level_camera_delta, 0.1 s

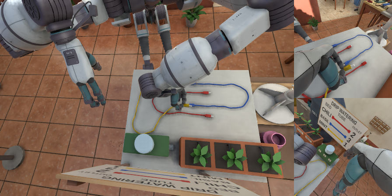R -237 444 230, 0 100 0, 17 0 -99, 119, tips 21 -14 152, 30 130 154, 6 130 155. L 84 729 223, 36 77 -53, -42 -37 -83, 0, tips 24 -44 134, 28 -66 136, 8 -54 86. Base. Camera 792, -13 93 35, 99 14 0

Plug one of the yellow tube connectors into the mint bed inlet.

R500500500 L508501488502518493500t501497498i501504498m500500500 B500500500
